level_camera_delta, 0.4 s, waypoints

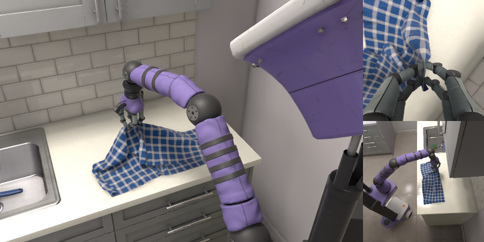R -194 791 1136, -14 97 19, -77 -22 60, 0, tips 18 -6 148, 18 9 148, -18 7 148, -18 -9 148. Camera 1860, 0 57 82, 100 0 0

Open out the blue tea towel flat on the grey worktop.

R449477518515471503500t500518491i500474487m500475486r500526487
